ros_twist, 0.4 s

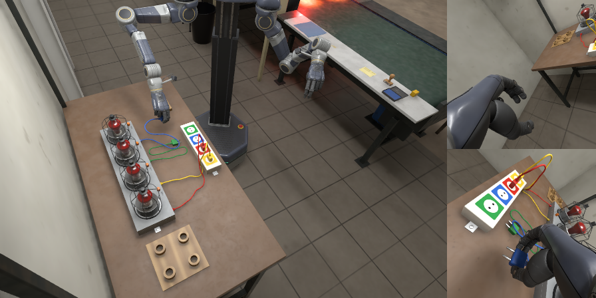R 523 -271 89, 7 -12 -99, 83 55 -1, 29, tips 15 25 124, 23 69 125, 6 69 125, -10 42 56, -22 41 51. L 452 428 277, 34 -5 -94, -93 14 -34, 42, tips 15 -18 125, 24 -75 125, 6 -75 125, -10 -40 66, -21 -39 60. Base. Camera 1517 52 1117, -63 0 -78, -7 100 6

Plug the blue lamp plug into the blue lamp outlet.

right_twist: {linear: {x: 0.011, y: 0.093, z: 0.007}, angular: {x: -0.56, y: -0.37, z: 0.00}}
right_gripper: {position: 0.015}
right_thumb: {thumb_x: 0.000, thumb_y: 0.000, thumb_z: 0.000}
right_index: {index_x: 0.000, index_y: 0.000, index_z: 0.000}
right_middle: {middle_x: 0.000, middle_y: 0.000, middle_z: 0.000}
right_ring: {ring_x: 0.000, ring_y: 0.000, ring_z: 0.000}
right_little: {little_x: 0.000, little_y: 0.000, little_z: 0.000}
left_twist: {linear: {x: 0.000, y: 0.000, z: 0.000}, angular: {x: 0.00, y: 0.00, z: 0.00}}
left_gripper: {position: 0.042}
left_thumb: {thumb_x: 0.000, thumb_y: 0.000, thumb_z: 0.000}
left_index: {index_x: 0.000, index_y: 0.000, index_z: 0.000}
left_middle: {middle_x: 0.000, middle_y: 0.000, middle_z: 0.000}
left_ring: {ring_x: 0.000, ring_y: 0.000, ring_z: 0.000}
left_little: {little_x: 0.000, little_y: 0.000, little_z: 0.000}
cmd_vel: {linear: {x: 0.000, y: 0.000}, angular: {z: 0.000}}
